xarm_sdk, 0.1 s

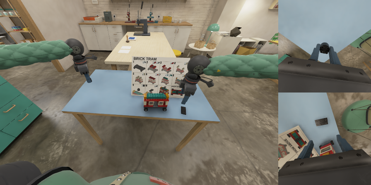R 558 -214 134, 1 0 -100, -99 16 -1, 77. L 632 414 165, 0 1 -100, -83 -55 -1, 30. Base. Head 6 43. Camera 142 10 542, 72 8 -69, 11 -99 0
right.set_servo_cartesian([558.0, -214.3, 133.9, -179.7, 0.0, -99.0])
right.set_gripper_position(598)
left.set_servo_cartesian([631.6, 414.2, 164.8, -179.7, 0.5, -56.3])
left.set_gripper_position(232)
base.move(0.0, 0.0, 0.0)
head.move(6.1, 43.1)

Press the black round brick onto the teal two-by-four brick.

right.set_servo_cartesian([557.3, -239.7, 114.4, -180.0, -0.1, -100.8])
left.set_servo_cartesian([624.4, 354.2, 164.9, -179.9, 0.1, -60.0])
left.set_gripper_position(158)
base.move(0.0, -0.1, 0.0)
